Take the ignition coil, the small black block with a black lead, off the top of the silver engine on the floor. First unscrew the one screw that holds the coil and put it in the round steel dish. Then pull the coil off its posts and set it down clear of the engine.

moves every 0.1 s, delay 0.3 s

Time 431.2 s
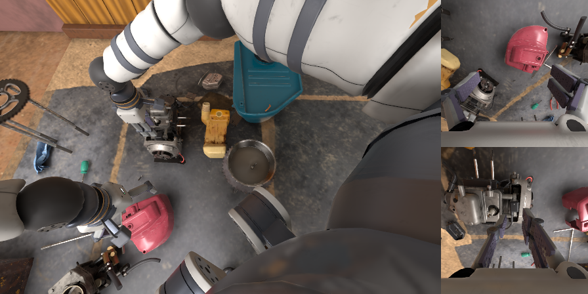C568 R442631320500600499504499400029e499537317 L442618255500600500426500432120e414502236

R500509500501500500500
hold
hold
hold
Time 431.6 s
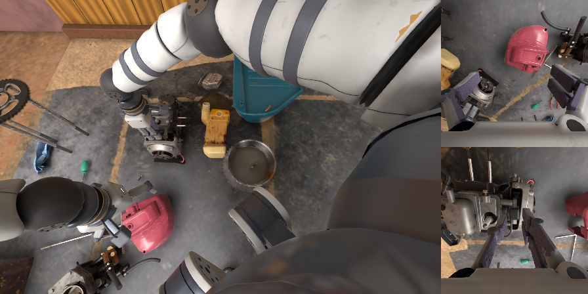C568 R442636320500600499504499400029e498541314 L442618255500600500426500432120e414502236

hold
R500501500
R500503500
R500505500
R500505500
R500505500
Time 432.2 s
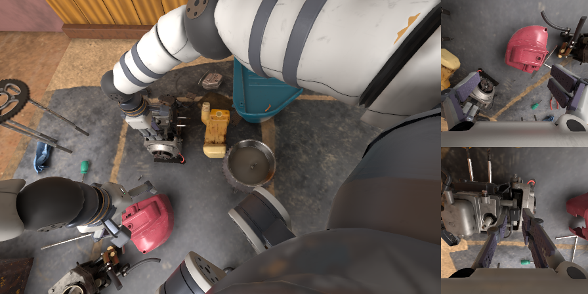C568 R442636320500600500504500400029e498542314 L442618255500600500426500432120e414502236

R500505500
R500506500
R500505500
R500505500
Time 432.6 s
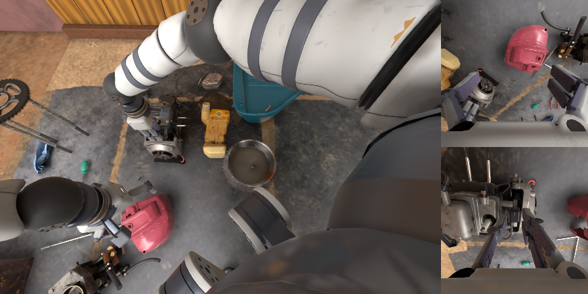C568 R442638320500600500504500400029e498543313 L442618255500600500426500432120e414502236

R500505500
R500506500
R500505500
R500504500
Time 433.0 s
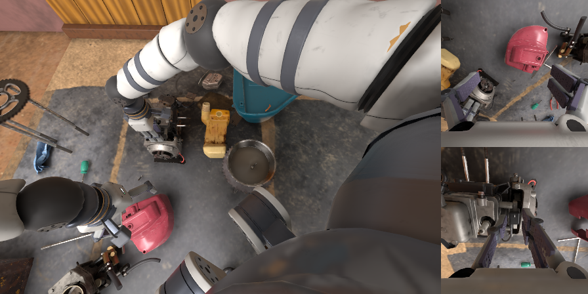C568 R442641320500600500504500400029e497545312 L442618255500600500426500432120e414502236

hold
hold
hold
R500500500500500500471
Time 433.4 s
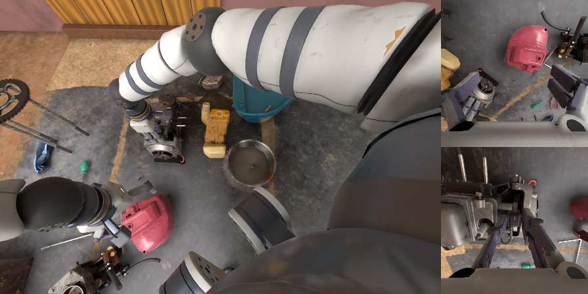C568 R442642320500600500504500400029e497547311 L442618255500600500426500432120e414502236

hold
hold
hold
hold
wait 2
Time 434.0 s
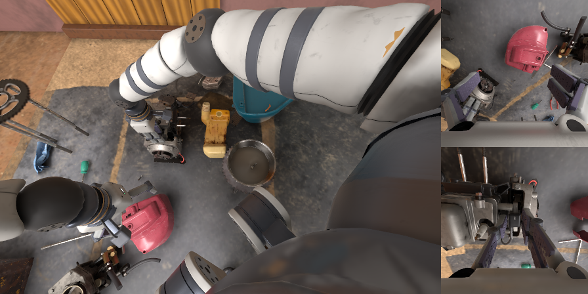C568 R442642320500600500504500400022e497547311 L442618255500600500426500432120e414502236

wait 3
R499491500
R499481500
R498474501e505482513
R497473500
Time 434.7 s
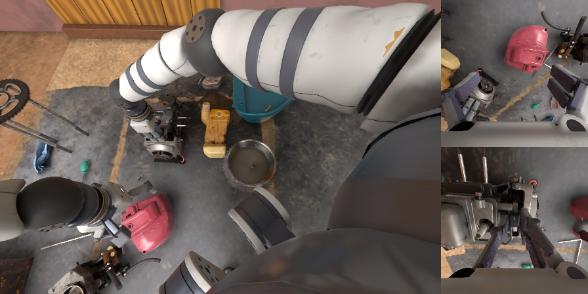C568 R442641320500600500504500400021e497546311 L442618255500600500426500432120e414502236

R492470500500500503500
R488466501500500506500
R485461500499500508500
R484457499499500508500
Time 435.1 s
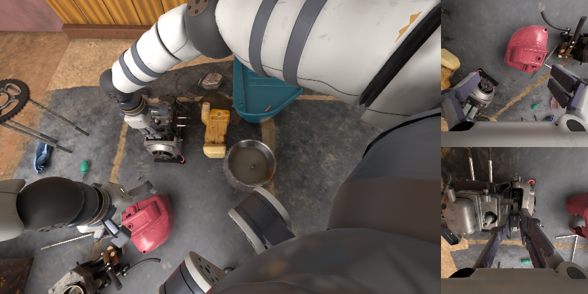C568 R441632320499600500504500400021e499538316 L442618255500600500426500432120e414502236

R487454496500500506500e508471510
R491453493500500504500
R496453489
R500454487
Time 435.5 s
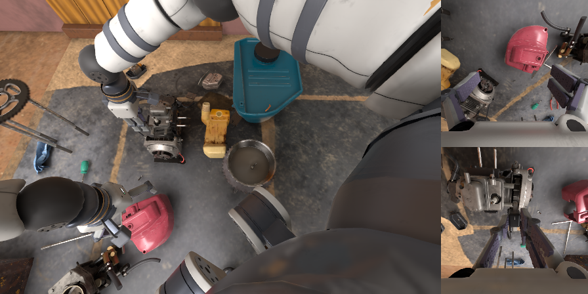C568 R434614319488599501504501400021e502526321 L442618255500600500426500432120e414502236

R502462489
R502473492
R501486496
hold
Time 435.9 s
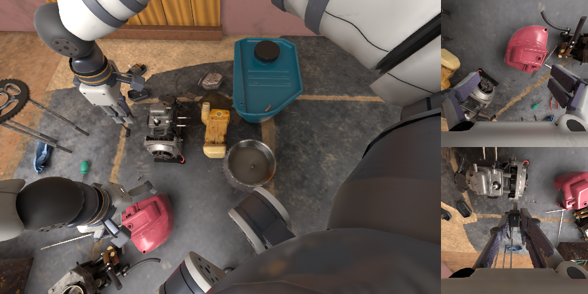C568 R434597315486599501504502400021e504513322 L442618255500600500426500432120e414502236

hold
hold
hold
hold
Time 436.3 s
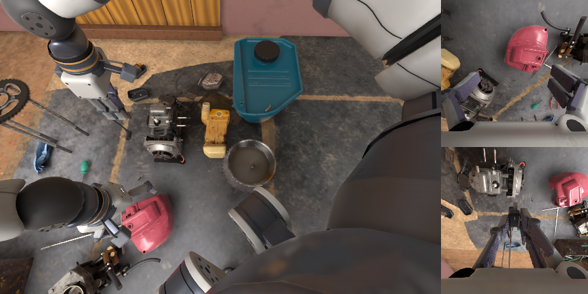C568 R434592314486599500504501400021e504511322 L442618255500600500426500432120e414502236

hold
hold
hold
hold
